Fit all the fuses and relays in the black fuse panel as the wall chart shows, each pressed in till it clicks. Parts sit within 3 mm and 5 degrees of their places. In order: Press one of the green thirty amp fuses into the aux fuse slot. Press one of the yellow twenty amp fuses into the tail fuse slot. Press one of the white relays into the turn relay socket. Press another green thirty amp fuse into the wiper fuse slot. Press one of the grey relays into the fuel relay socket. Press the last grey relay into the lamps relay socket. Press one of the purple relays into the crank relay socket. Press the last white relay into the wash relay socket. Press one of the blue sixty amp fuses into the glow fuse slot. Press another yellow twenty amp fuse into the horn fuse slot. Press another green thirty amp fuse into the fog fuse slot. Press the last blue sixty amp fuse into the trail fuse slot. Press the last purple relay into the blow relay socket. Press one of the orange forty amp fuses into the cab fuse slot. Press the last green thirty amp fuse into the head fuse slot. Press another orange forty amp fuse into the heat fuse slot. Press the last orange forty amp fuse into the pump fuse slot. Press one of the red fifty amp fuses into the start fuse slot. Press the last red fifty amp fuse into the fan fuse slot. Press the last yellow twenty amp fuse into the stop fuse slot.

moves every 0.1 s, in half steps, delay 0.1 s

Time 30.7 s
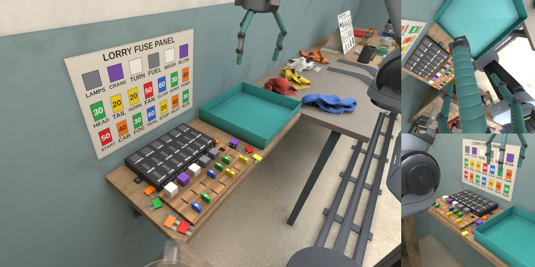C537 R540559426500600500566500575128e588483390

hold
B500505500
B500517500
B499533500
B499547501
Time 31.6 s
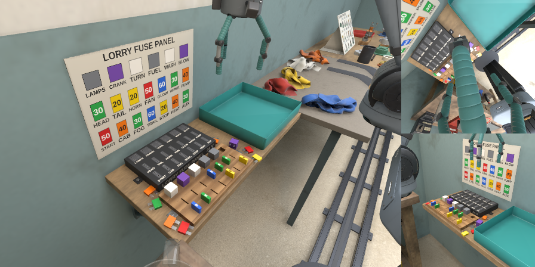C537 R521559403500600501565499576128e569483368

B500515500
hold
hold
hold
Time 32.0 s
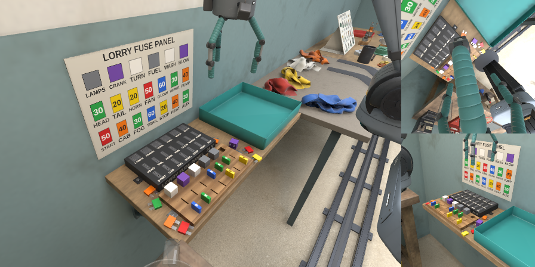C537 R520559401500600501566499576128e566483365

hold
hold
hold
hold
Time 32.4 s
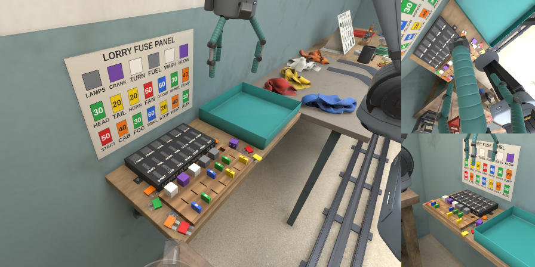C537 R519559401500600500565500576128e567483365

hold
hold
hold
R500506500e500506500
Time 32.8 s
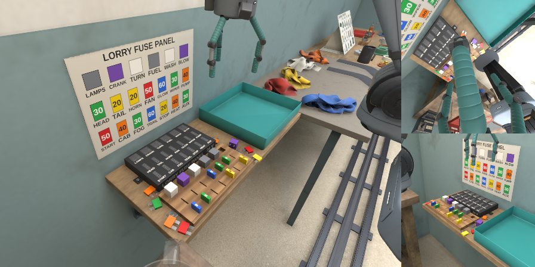C537 R519559401500600500566500576128e566483365

R500522500e500522500
R500538500e500536500
R500548500e500542500
R500552500e500542500
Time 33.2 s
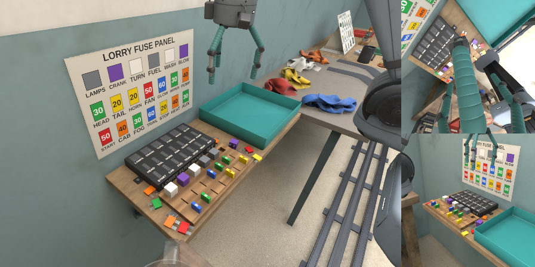C537 R519567401500600500565500576128e566489365

R500548500e500542500
R500542500e500542500
R500538500e500542500
R500534500e502542500
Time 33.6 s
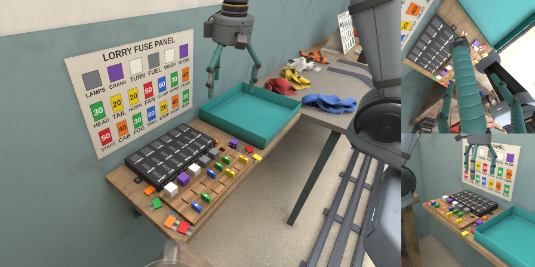C537 R519576401500600500566500576128e566498365

R500522500e500534500
hold
hold
hold
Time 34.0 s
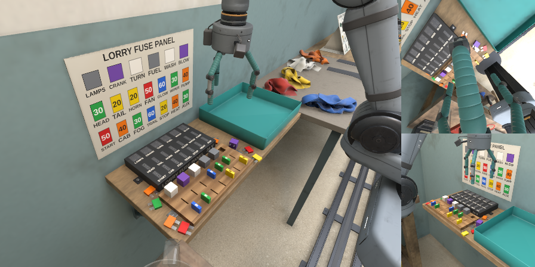C537 R519579401500600500566500576128e567503365

hold
hold
R501508494500504500460
R504516487500508500460
R509532475500516500460
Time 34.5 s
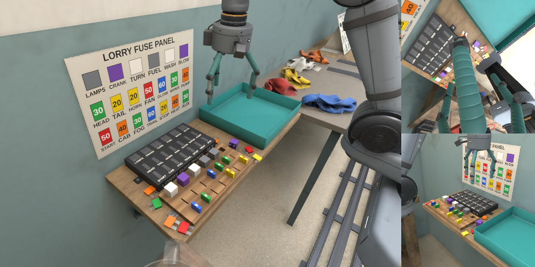C537 R520580400500600500567500574126e567502365

R511546466500524500460
R512562460500530500460
R514574458500532500460
R514580458498532500460
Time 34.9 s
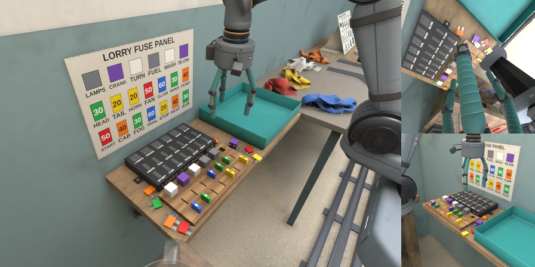C537 R521590394500600500578500563098e568500361

R514580460498532502460
R515580462500530502460
R511578464500526500460
R507566475500518500460
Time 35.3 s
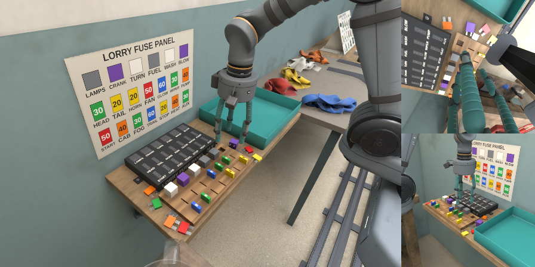C537 R524607385499600500590501543062e566500358

R504552485500510500468
R505536493
R502522498
R498510500
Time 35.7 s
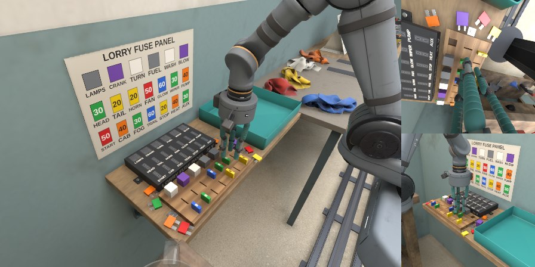C537 R526619381500600500594500534026e560503359

R498504500
hold
hold
R500510500500502502500
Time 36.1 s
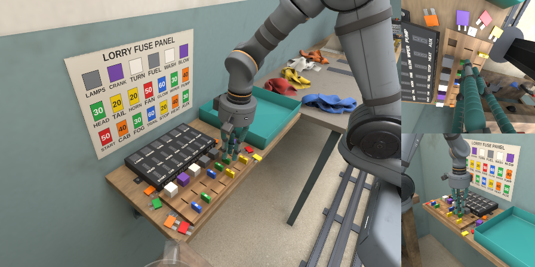C537 R525621381500600500594501534021e560503360

R500520500
R500524500
R498522500500500500485
R500516500
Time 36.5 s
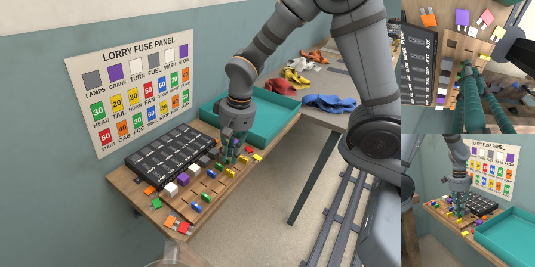C537 R525625381499600500594501533021e558505361

hold
hold
R500500500
hold
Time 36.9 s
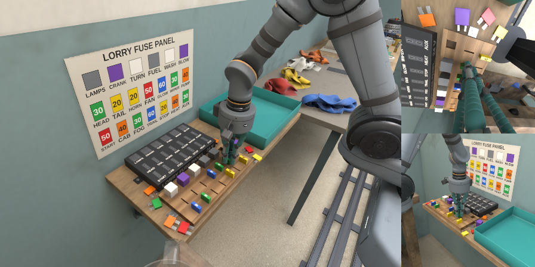C537 R525626381499600500594501533011e557506362

hold
R500482500
R498460502
R490434514
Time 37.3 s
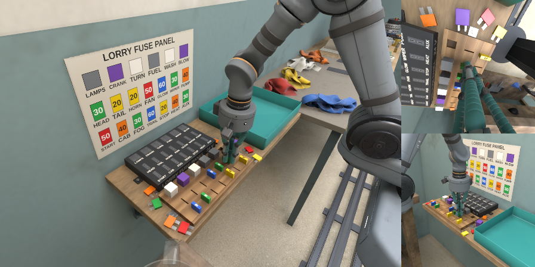C537 R525624381499600500594501533010e558505361

R480420529
R463430554
R448454574
R439488585500498500500
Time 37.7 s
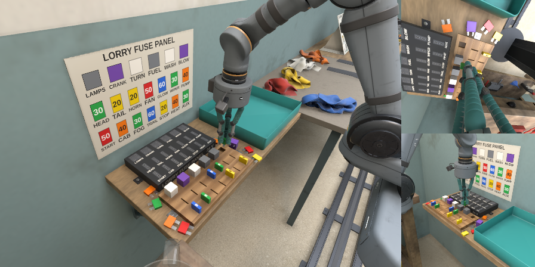C537 R520609389499600500594501533010e562502360

R441516585
R455538567
R470550547
R483542525502500502500
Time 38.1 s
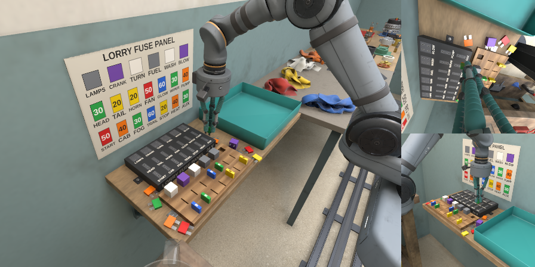C537 R509613405500600499594501534010e553513372

R495528509
R500514502
R500506500
hold
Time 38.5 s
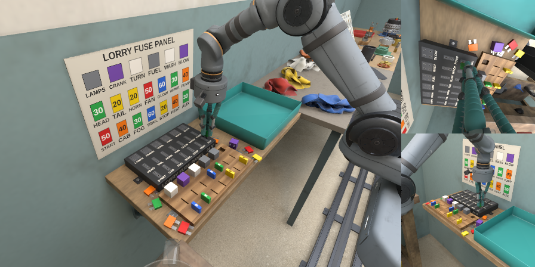C537 R508618407499600500594501534010e550517375

hold
hold
R500508498
R500514498
R500518500
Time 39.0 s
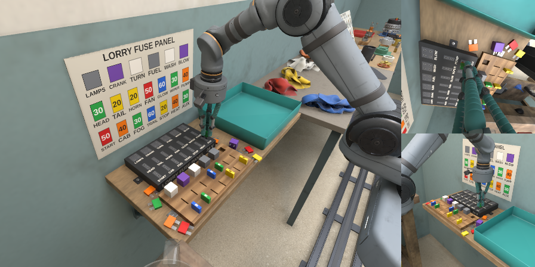C537 R508619407499600500594501534010e550517375

R500516500
R500514500
hold
hold
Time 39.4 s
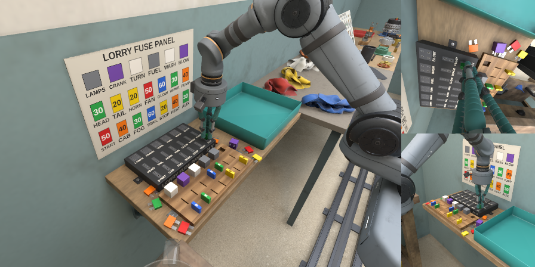C537 R508621407499600500594501534010e549518375

R500516500
R500522500
R500528500
R500534500
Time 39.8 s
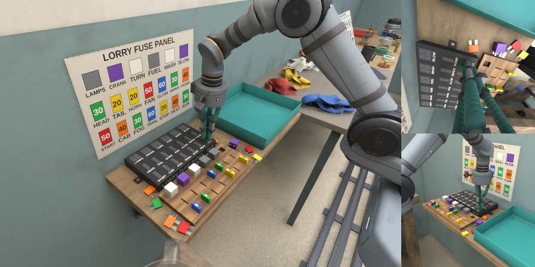C537 R508622407498600501594502534010e549518375

R500532500
R500530500
R500522500
R500512500
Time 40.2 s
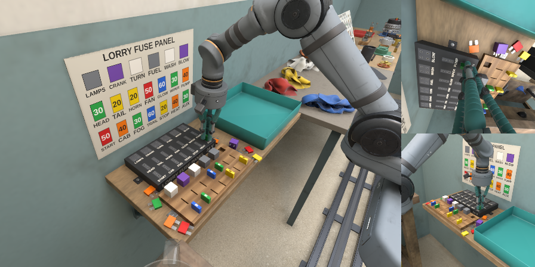C537 R508623407498600501594502534010e549519375

R500504500
R500496500
R500494500
hold
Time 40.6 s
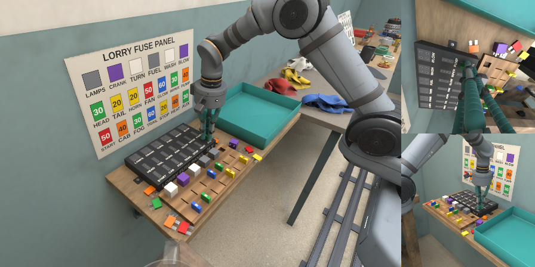C537 R508623407499600500594501534010e549518375

hold
R500498500500500500510
R500500500500500500507
hold
hold
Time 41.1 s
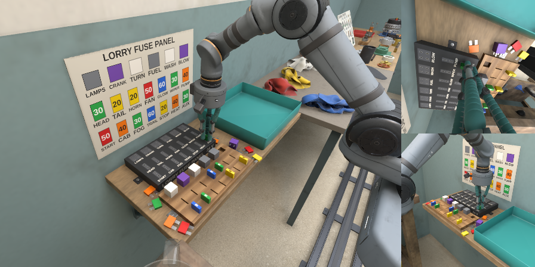C537 R508622407499600500594501534015e549519375

hold
hold
hold
hold
R502486498
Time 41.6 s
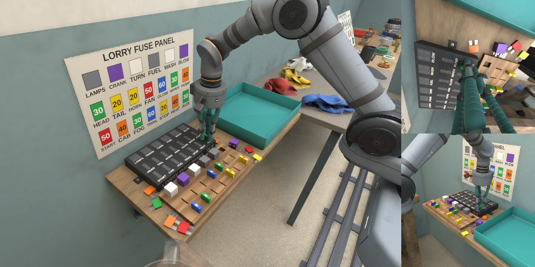C537 R508622407499600500594501534018e549519375

R503472493500500500503
R514470474500500502500
R525478448503500504500
R536486426505500503500
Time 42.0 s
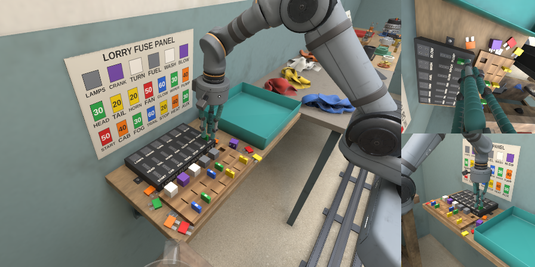C537 R510618403498600500594502534021e551515373

R544494411505500503500
R547500406505500505500
R549502406503500504500
R547502406503500504500
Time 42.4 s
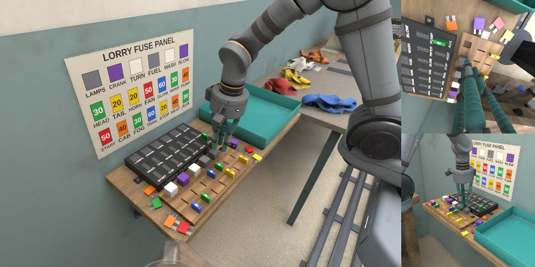C537 R519616384493600505594505534021e559503360

R544504413503500504500
R533512435
R521522461
R510524484
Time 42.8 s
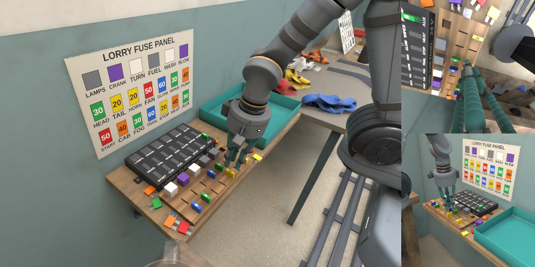C537 R527619367490599507594507535021e565498347

R503520495
R500512500500500500500
hold
hold
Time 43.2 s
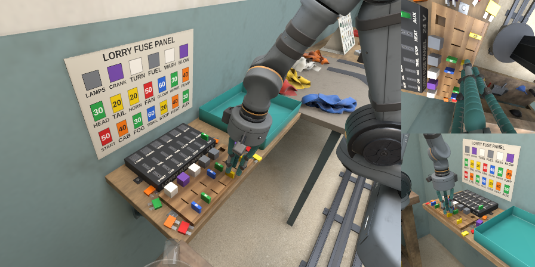C537 R527621366491599507594506535021e563499348

hold
R500510500
R502520498
R500522498
R500520500500500500485
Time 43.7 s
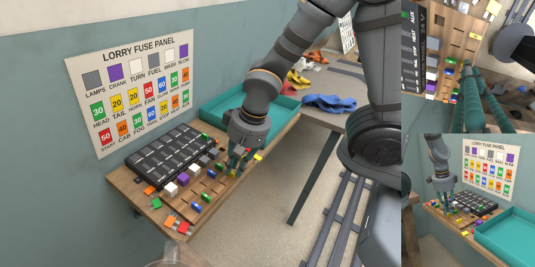C537 R527624366491599507594506535021e560500349

R502514502
hold
R500502500
hold
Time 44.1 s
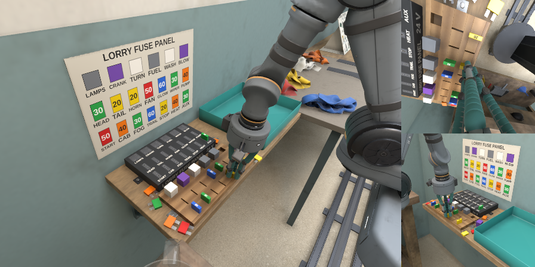C537 R527627366491599506594506535012e559501350

hold
hold
hold
R500482500
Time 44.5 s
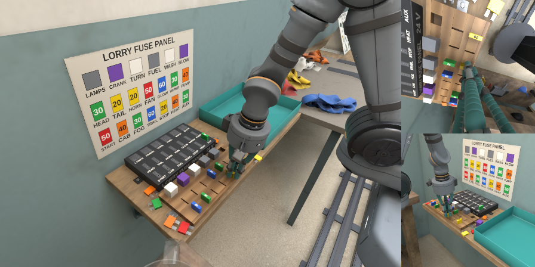C537 R527627366491599507594506535010e559501350

R500462500
R498444500
R492440501500500500500
R469456506
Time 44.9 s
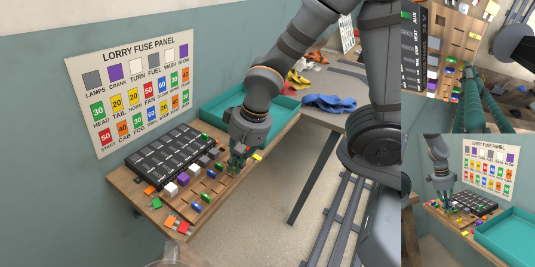C537 R527618366490599507594507534010e567497346

R443480510
R415496514
R396500519
R390500522
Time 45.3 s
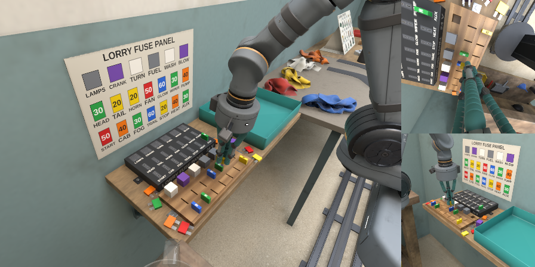C537 R516613368491599506594506535010e561499347

R390500520
R390500522
R388500522
R390498522
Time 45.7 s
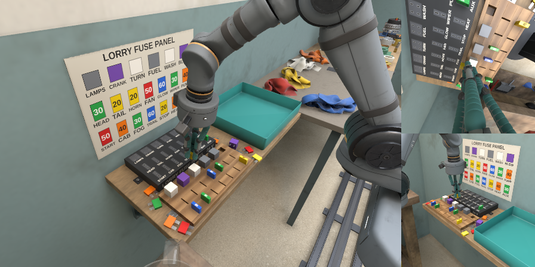C537 R489613374492599506594505534010e541512351

R396500521
R419510515
R445520510
R473520506
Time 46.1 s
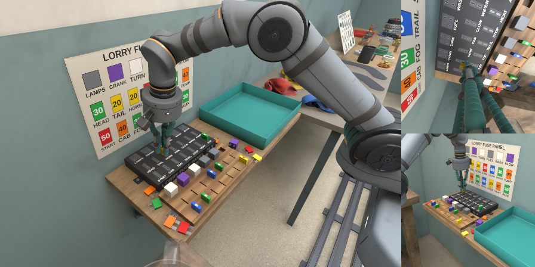C537 R470615378492599506594505534010e529527353

R490518503
R498512500
hold
R500500500
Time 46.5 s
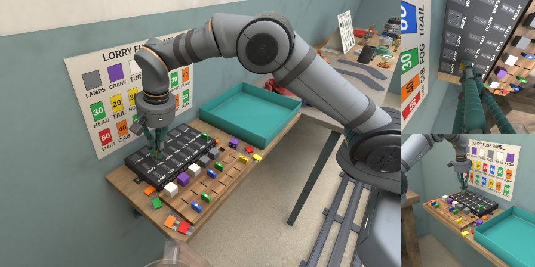C537 R468618378491599507594506534010e528528353

hold
hold
R500502500
R500504500
R502508500
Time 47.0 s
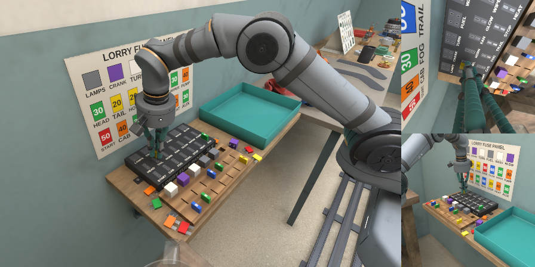C537 R468618378491599507594506534010e528528353

R502510500
R500514500
R500514500
R500512500
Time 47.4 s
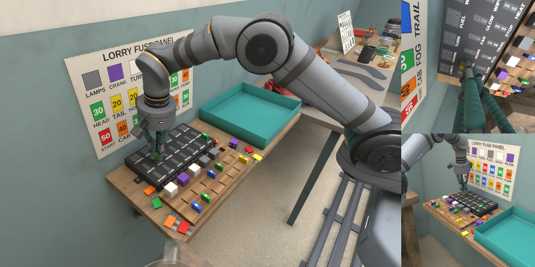C537 R468621378491599507594507534010e528529353

hold
hold
R500514500
R498522500
R498526502
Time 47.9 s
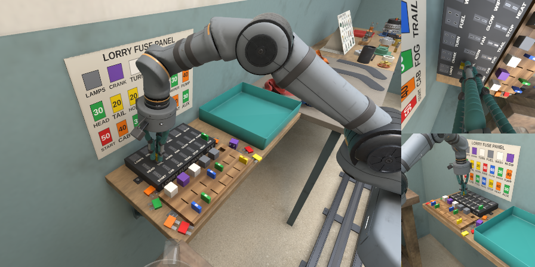C537 R468621378490599507594507534010e527529353

R498530502
R498528502
R498530502
R498522502
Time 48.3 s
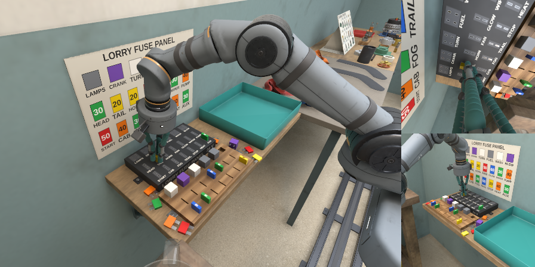C537 R468623378490599508594507534010e527530354

R498512500
R500502500
R500496500
R500494500
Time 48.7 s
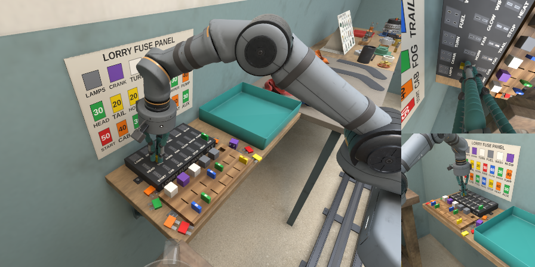C537 R468623378490599507594507534010e527529353

hold
hold
R500498500500500500510
R500500500500500500507
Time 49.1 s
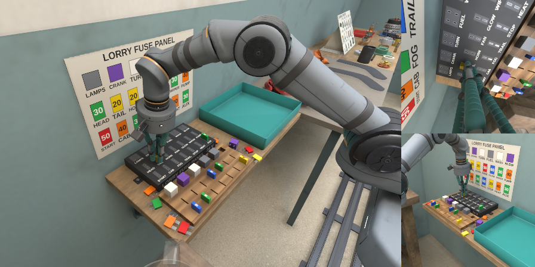C537 R468623378491599507594506534010e527530354

hold
hold
hold
hold
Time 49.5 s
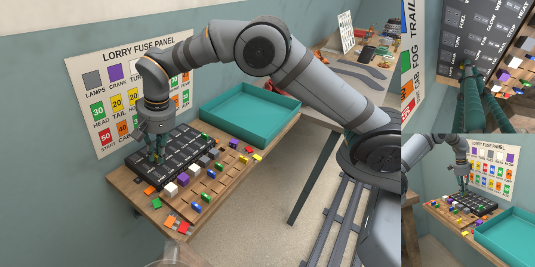C537 R468623378491599507594506534018e527530354

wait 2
R502486498
R503472493500500502523
R513470476503500504500
R524476456507500507500
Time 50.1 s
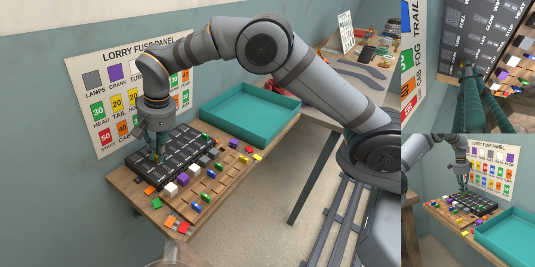C537 R468620378490599507594507534018e528528353

R535486430510500511500
R545496415512502512500
R546502415512502512500
R543502421510502511500
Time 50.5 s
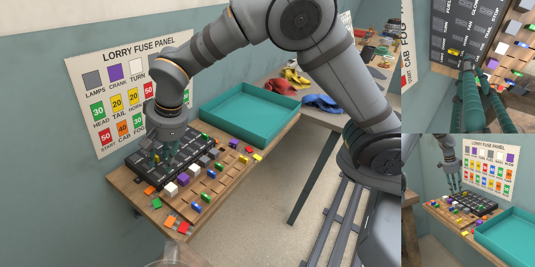C537 R476616362481597515593513535041e539510338

R532502443507502507500
R520504467505502503500
R510508486
R504508497
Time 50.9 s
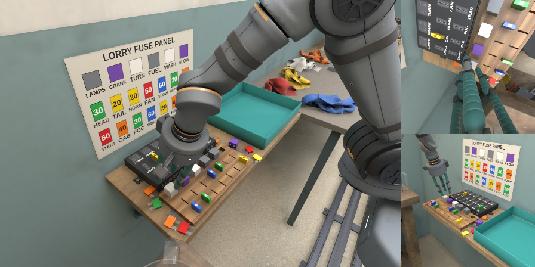C537 R481617351475595520592517535041e542506330

R500506500
R500504500
R500502500
hold
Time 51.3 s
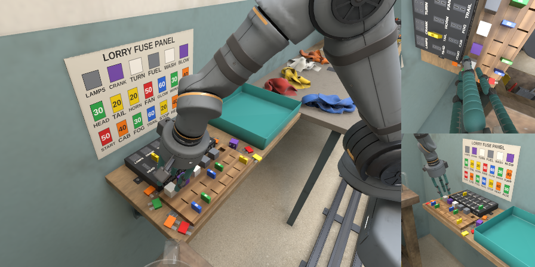C537 R482618350476595520593516534041e542507330

hold
hold
R500514500500496500500
R500530500
R500536502500498500500
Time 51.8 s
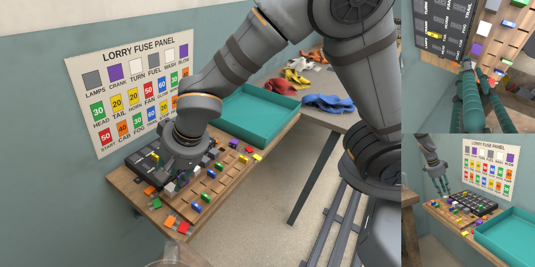C537 R482619350476595520592516535041e541507330

R498532500500498500484
R500520500
R500508500
hold
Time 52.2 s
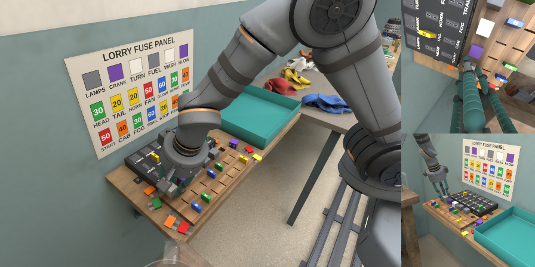C537 R481626351476595519592516537035e537510331

hold
hold
hold
R502486500
